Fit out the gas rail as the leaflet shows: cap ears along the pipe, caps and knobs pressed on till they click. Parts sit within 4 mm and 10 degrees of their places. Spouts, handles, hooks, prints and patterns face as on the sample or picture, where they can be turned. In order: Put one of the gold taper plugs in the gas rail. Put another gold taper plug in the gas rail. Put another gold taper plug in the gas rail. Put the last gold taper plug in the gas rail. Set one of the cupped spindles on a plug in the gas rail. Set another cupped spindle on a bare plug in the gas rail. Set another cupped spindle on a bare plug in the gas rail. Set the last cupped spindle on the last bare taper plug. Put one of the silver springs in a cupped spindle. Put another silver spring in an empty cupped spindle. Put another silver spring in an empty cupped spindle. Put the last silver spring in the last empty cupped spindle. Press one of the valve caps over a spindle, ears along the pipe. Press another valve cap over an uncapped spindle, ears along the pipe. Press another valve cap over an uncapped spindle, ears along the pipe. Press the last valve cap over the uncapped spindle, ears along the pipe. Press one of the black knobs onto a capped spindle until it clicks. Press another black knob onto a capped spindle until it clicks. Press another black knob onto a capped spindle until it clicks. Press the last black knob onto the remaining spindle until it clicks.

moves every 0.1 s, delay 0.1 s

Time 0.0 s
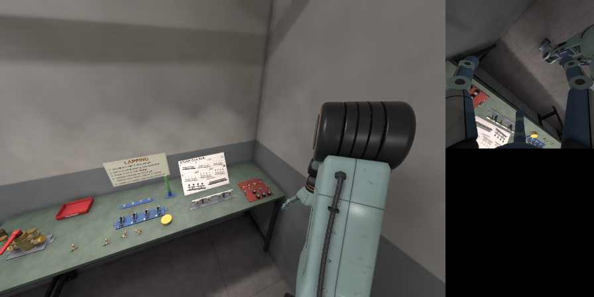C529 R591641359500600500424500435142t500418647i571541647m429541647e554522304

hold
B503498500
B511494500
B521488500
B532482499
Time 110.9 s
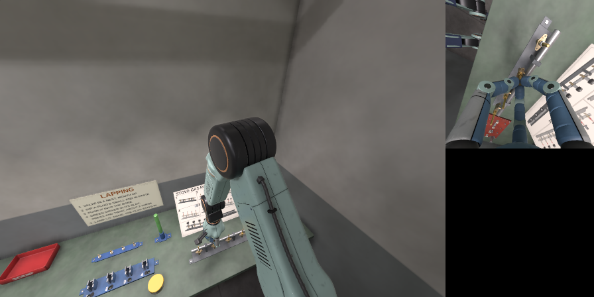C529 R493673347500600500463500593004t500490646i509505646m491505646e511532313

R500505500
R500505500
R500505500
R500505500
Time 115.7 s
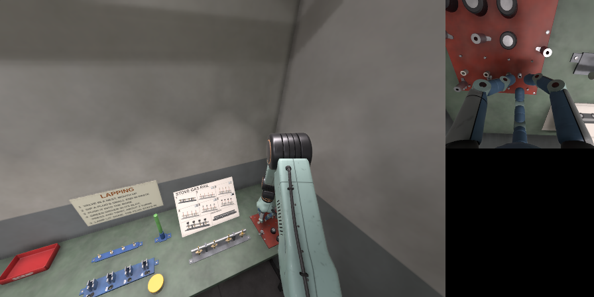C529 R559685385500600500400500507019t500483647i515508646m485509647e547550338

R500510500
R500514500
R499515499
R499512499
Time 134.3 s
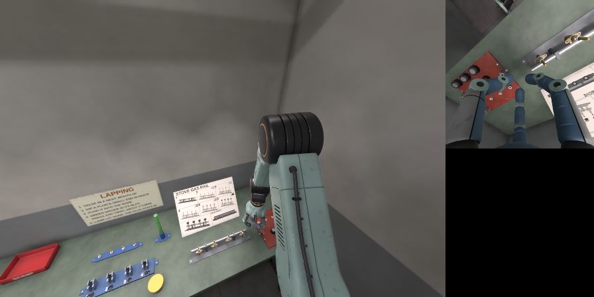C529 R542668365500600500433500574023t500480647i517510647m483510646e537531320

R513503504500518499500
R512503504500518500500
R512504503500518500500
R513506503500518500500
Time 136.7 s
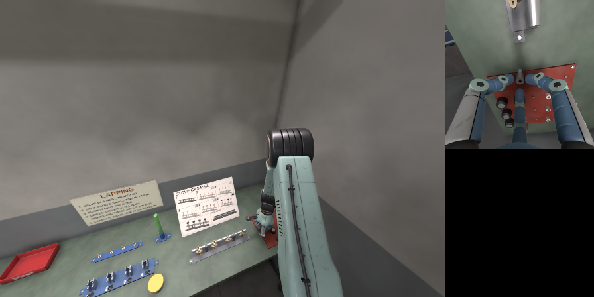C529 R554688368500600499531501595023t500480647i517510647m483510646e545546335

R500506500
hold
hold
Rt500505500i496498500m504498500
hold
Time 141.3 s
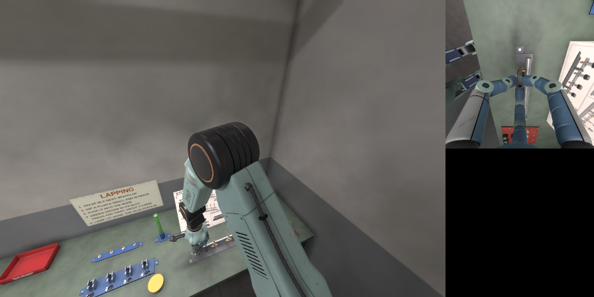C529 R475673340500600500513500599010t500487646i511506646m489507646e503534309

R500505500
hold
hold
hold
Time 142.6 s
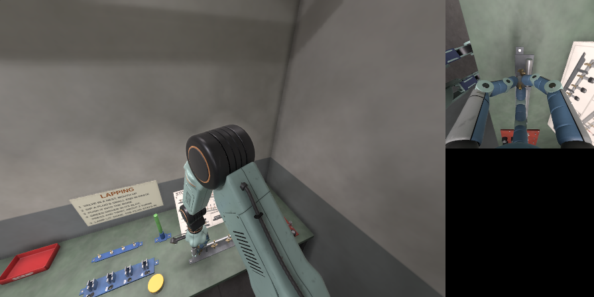C529 R475675340500600500513500599009t500488645i512505646m491508645e502535310

R500503500499512500500
R500503500500515500500
R500503500500514499500
R500503500500508500500i471488479m523482481
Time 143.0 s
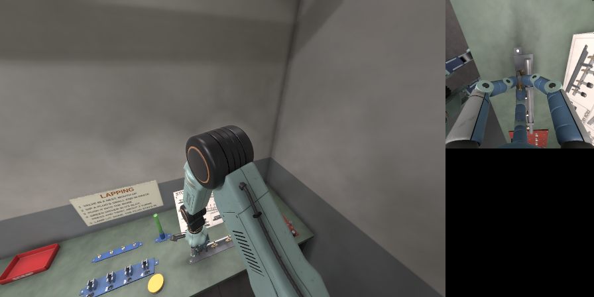C529 R475676340500600500530500596009t500488645i512505646m491508645e501536311

R500504500500503500500
R501506500
R500509500
R500512501
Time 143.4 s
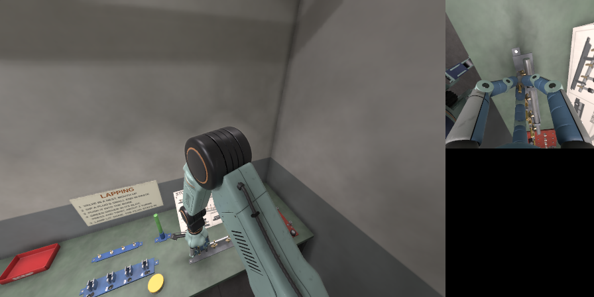C529 R475678340500600500534500594008t500488645i511505645m490507645e500537312

R501514501i474486481m525485481
R501516500
R500518500
R500518500
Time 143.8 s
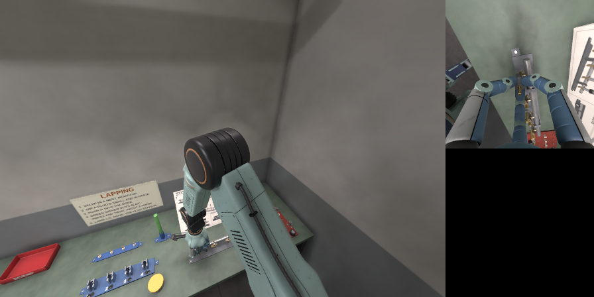C529 R475679340500600500535500594008t500488645i511504644m490507644e499538313

hold
R501514500
R501513500
R500507500
R500501500
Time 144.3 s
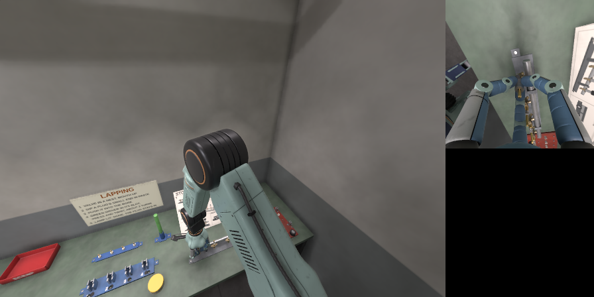C529 R475680340500600500535500594008t500487645i511505644m490506644e499538313

R501501500
hold
hold
R500501500t500511494i486493492m513492492
R500498500t500500499i499500500m501500500
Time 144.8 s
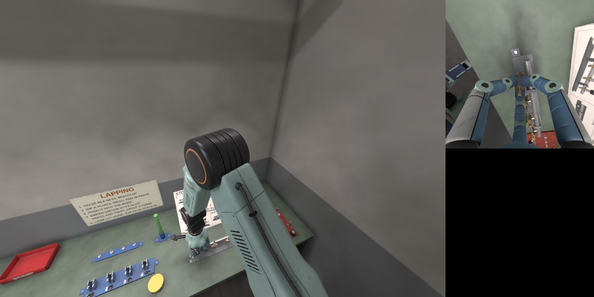C529 R475679340500600500535500594009t500487646i511505645m490507644e500538312

R500490500t500498500i502501500m498501500
R500481500t500497500i503502500m498502500
R500475500
R503476500t500498500m499501500
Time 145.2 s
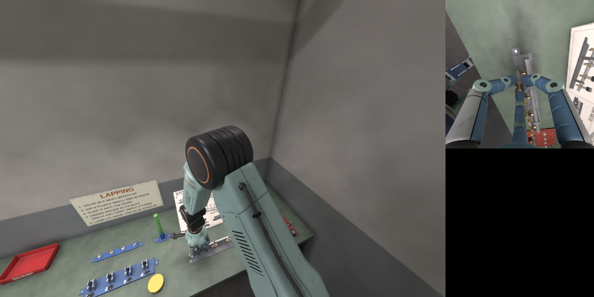C529 R475673340500600500534500594014t500484646i513506645m488508645e503533308

R511485503t500498500i502502501m497501501
R521494507500499500500t500498500i502502501m497501501
R535498512500498500500i502502501m497501501
R546498515500497500500t500498501i502502501m497501501
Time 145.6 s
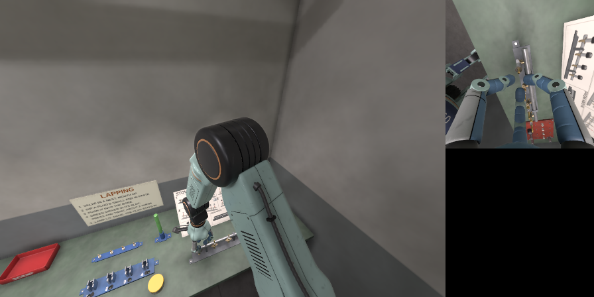C529 R482668342500600500533500594019t500482646i515508646m485509645e510530308

R549498516500497500500
R550499516500497499500
R550500516500497499500
R549501516
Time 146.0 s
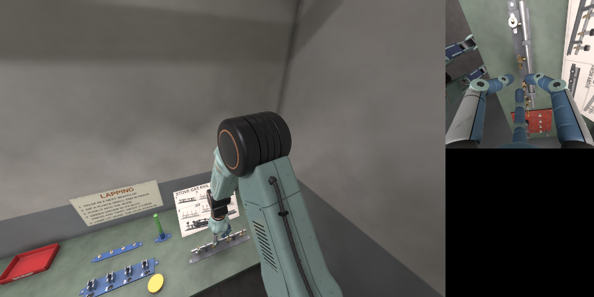C529 R506667350500600499529501596023t500480647i517509646m483510646e520528311

R549501516500498499500
R550501517500497499500
R550501517501497499500
R550502516501497499500
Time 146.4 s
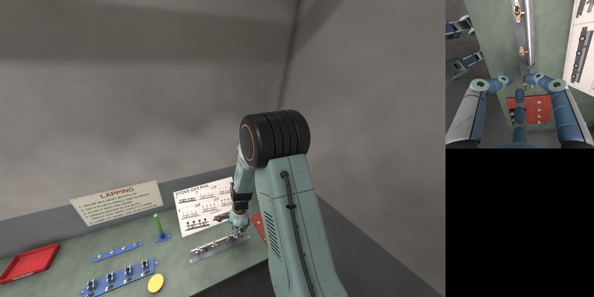C529 R528667358500600500525500597023t500480647i517509646m483510646e530529316

R550502516500497499500
R550503516500498499500
R550504516500498499500
R549505516500497499500
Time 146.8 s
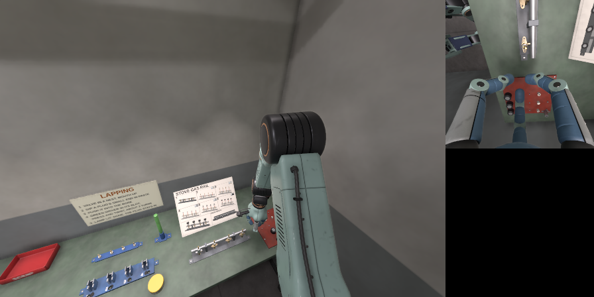C529 R547668364500600500522500598023t500480647i517509646m483510646e541532321

R549506516500497499500
R549508516500497499500
R547513516500497500500
R544517515501498500500
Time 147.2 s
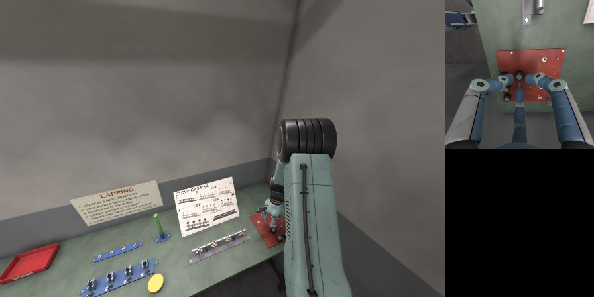C529 R568671371500600499517501598023t500480647i517509646m483510646e552538327

R534522511501498499500
R523524507
R512520504500499499500
R504514502
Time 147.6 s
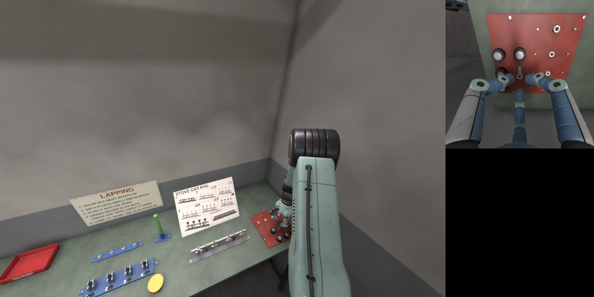C529 R582682376500600499515501599023t500480647i517510646m483510646e560546334

R500507500
hold
hold
R500500500
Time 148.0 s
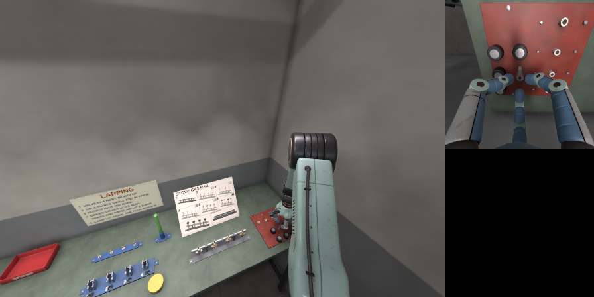C529 R582684376500600500514500599023t500480647i517510646m483510646e560547335

R500501500
R500507500
R500513500
R500515500
R500512500
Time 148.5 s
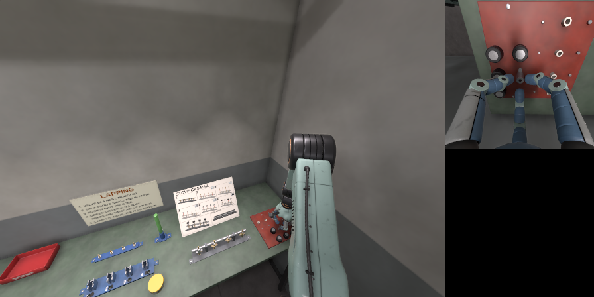C529 R582688376500600500514500599023t500480647i517510646m483510646e561551337

R500506500
hold
hold
Rt500505500i496498500m504498500
hold
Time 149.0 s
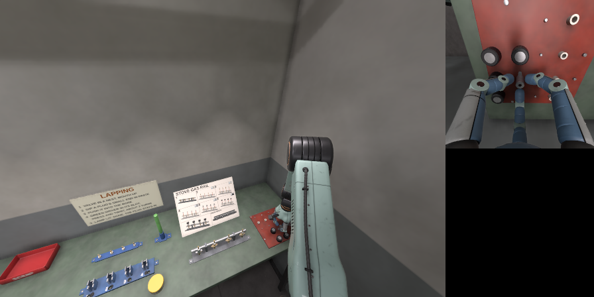C529 R582690376500600500514500599022t500481647i516509646m483510646e561552338

R500500501t500505500i496498500
Rt500505500i496498500m504498500
Rt500505500i496498500m504498500
Rt500501500i500499500m501499500
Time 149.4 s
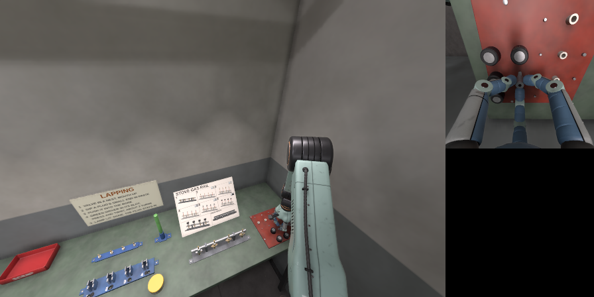C529 R582690376500600500514500599013t500487647i513508647m487508647e561552338

Rt500504498i495497497m505497497
Rt500508495i489494493m510494494
R500501500t500511494i485492491m513492492
Ri487492492
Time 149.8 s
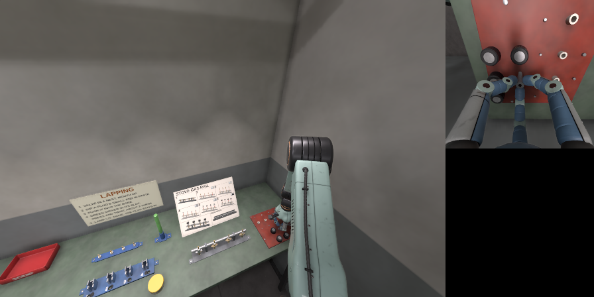C529 R582690376500600500514500599010t500488646i511507646m488507646e561552338

R500499500
R500491500
R498480499m513494493
R492468497
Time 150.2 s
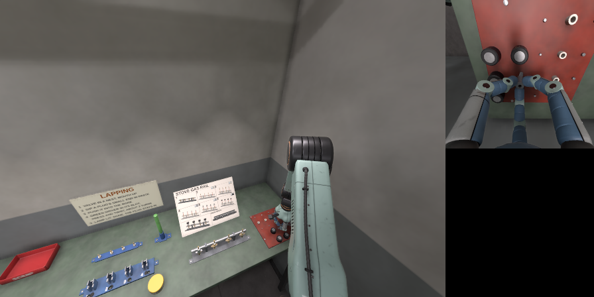C529 R582687376500600500514500599010t500488646i511507646m488507646e560549335

R483460494
R470462490
R460470487
R454479485500500501500
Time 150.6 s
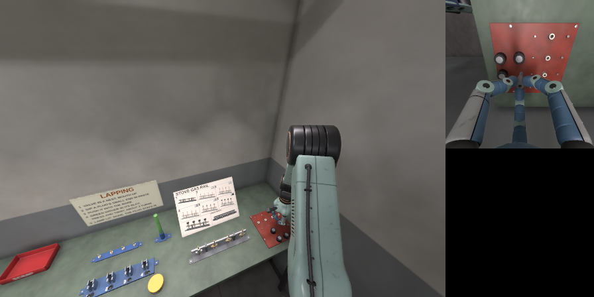C529 R570670372501600500514500599010t500488646i511507646m488507646e551536326

R451485485
R451490484
R450493484
R449495484
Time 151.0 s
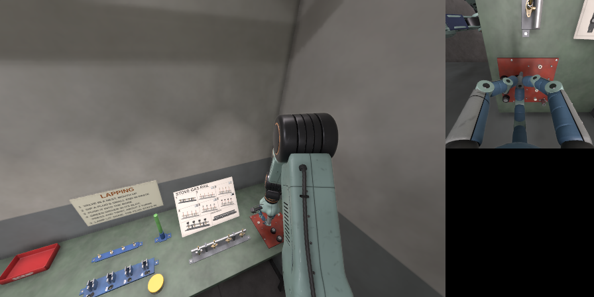C529 R551665366500600501514499599010t500488646i511507646m488507646e540529318

R449496484
R449498484499501500500i489491493m514494492
R449499484
R449499484500500501500
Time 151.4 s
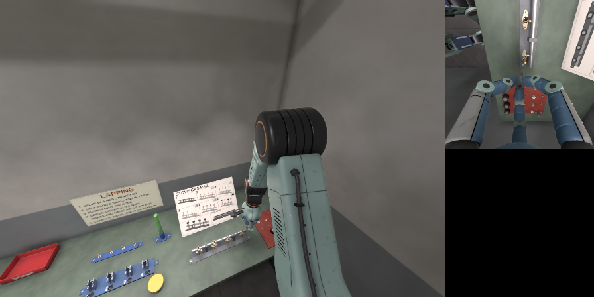C529 R526664357501600500515500599010t500488646i511507646m489507646e529527312

R450500484
R450501483
R450501484500501501500
R456502487
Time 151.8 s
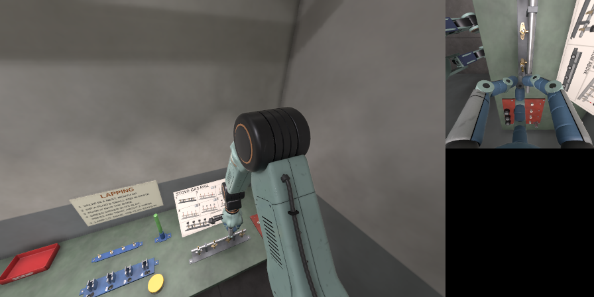C529 R507664351501600500515500599010t500488646i511507646m489507646e520526308

R465503490
R477504493
R487505496
R495503499
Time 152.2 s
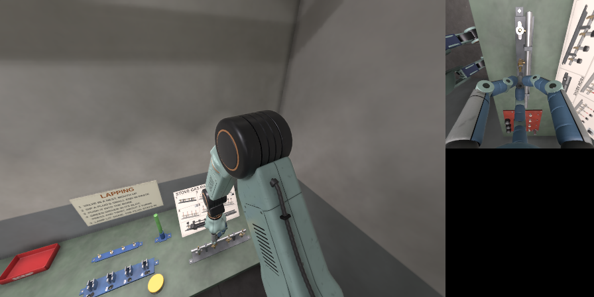C529 R493666346500600500516500599010t500488646i511507646m489507646e514528308

R499501500
hold
hold
R500503500
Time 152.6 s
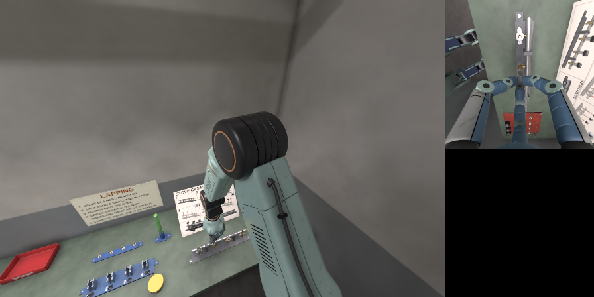C529 R493666346500600500516500599010t500488646i511507646m489507646e514528308

R499506500
R499510500
R500512500
R500512500
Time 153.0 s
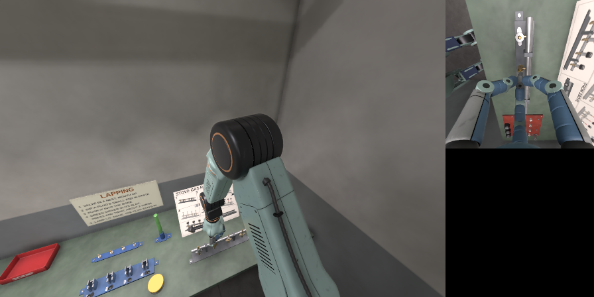C529 R492670346500600500516500599010t500488646i511507646m489507646e512530310

R500511500
R500510500
R500508500
R500505500
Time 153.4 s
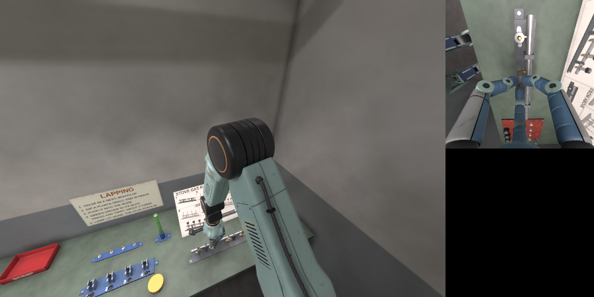C529 R492674346500600500516500599010t500488646i511507646m489507646e511533313

hold
hold
hold
Rt500516491i481489488m519489487
R500501500t500521487i475485482m526485481
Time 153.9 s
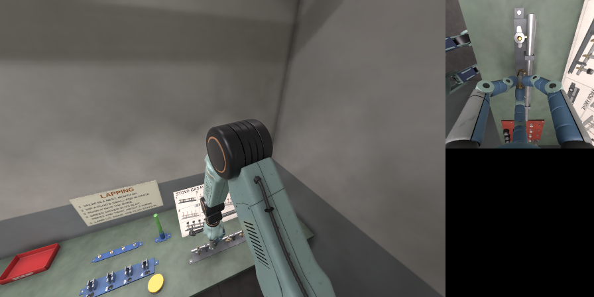C529 R492675346500600500516500599009t500488646i511507646m489507645e511533314

Rt500522486i474485480m526485480
R500502500t500521487i475484481
hold
hold
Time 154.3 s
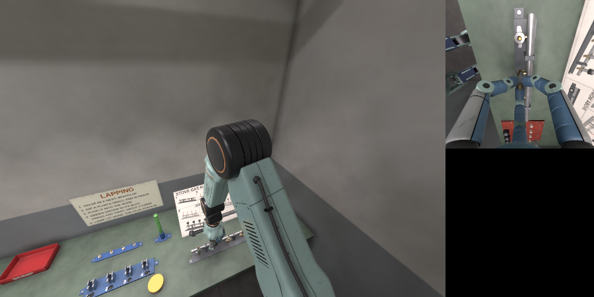C529 R492675346500600500516500599009t500489646i511507646m489507645e510534314

hold
R500501500499495500500
R500502501499489500500
R500503501500487500500
R500503500500488500500
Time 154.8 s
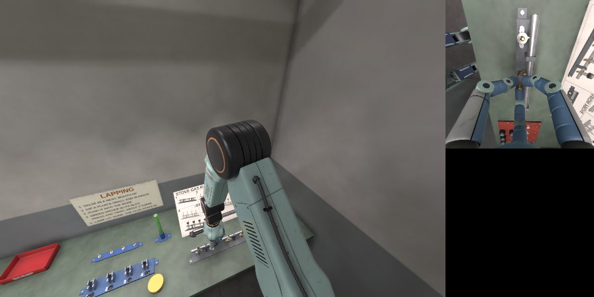C529 R492676347500600500506500600009t500489646i511507646m489507645e510534315

R500503499500492500500
R500504500
R500506500
R500509500
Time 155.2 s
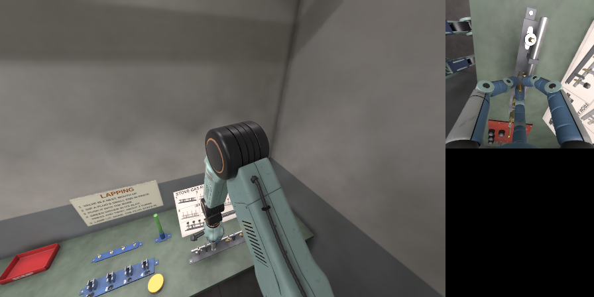C529 R492677346500600500496500600008t500488646i511506645m489506645e509535316

R500512500
R500514500i474485480m525485481
R500516500
R500517500
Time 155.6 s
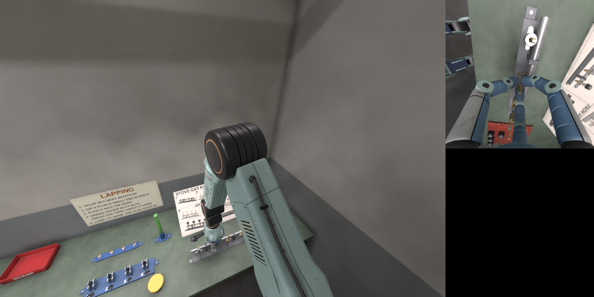C529 R492679347500600500496500600008t500488645i510506644m489506644e509536317

R500517500
R500517500i475486483m525486484
hold
R500513500
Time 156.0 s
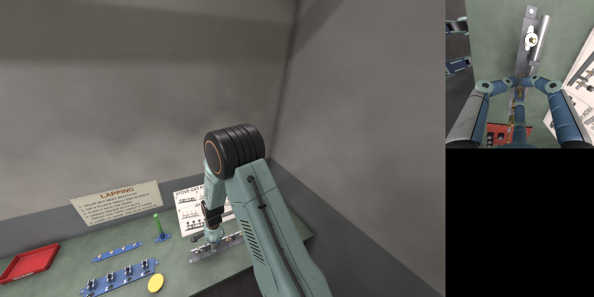C529 R492680347500600500496500600008t500488645i510505644m489506643e508537318

R500507500
R500501500
R500501500
hold
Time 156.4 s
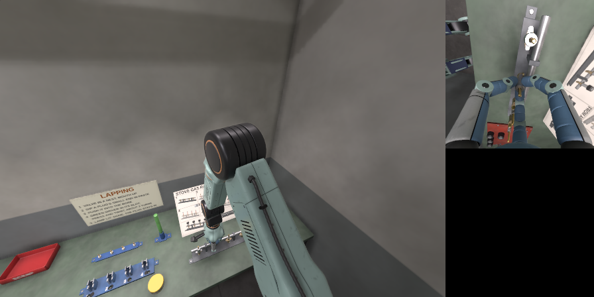C529 R492679346500600500496500600008t500488646i511506644m489506645e509536317

hold
hold
hold
R500501500t500518490i479488486m521488486
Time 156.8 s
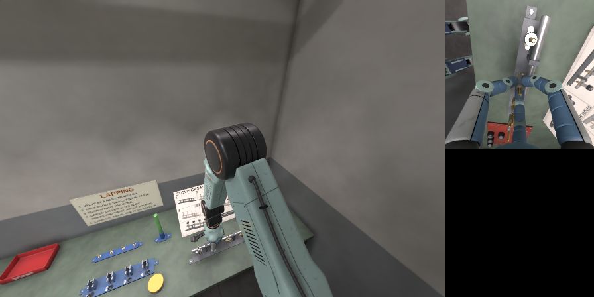C529 R492679347500600500496500600008t500488646i511506644m489506645e509536317

R500498500t500507497i491495496m508495496
R500490500t500499500i501500500m499500500
R500482500t500497500i502501500m498501500
R500475500t500497499i502502499m498502499
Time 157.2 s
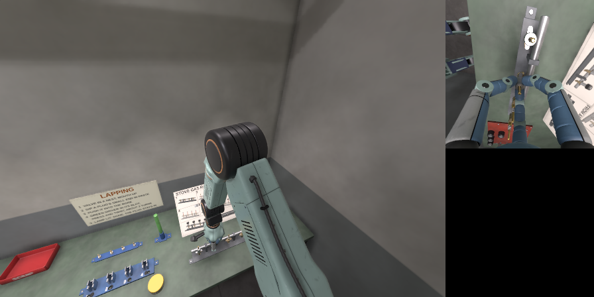C529 R492675346500600500496500600012t500485646i512506645m488507645e511534314

R502475500t500497500m498501500
R511485503500501500500t500497500i503502501m497502501
R522494507500503500500t500497500i503502501m497501501
R534498512500505500500t500498500m497501501
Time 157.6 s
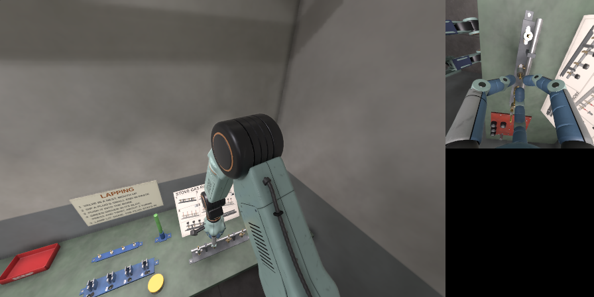C529 R497668348500600500498500600019t500482646i515508645m485509646e516529310

R544498515500506499500i502501501m498501501
R549498515500506499500t500499501i502501501
R550499515500506500500
R550500516500506500500
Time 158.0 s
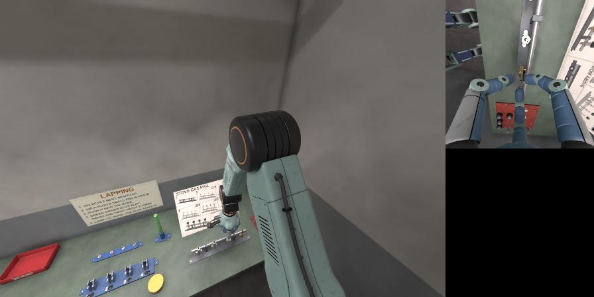C529 R515667354500600500506500600022t500480646i517509646m483509646e525528313

R549501516500506499500
R549501516500506499500
R549501516500506499500
R550501516500507499500
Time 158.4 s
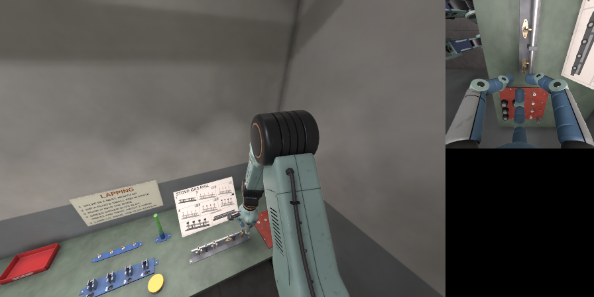C529 R539667362499600500517501599023t500480647i517510646m483509647e535530318

R549501516500506499500
R549502516500506499500
R549503516500506499500
R549504516501506499500
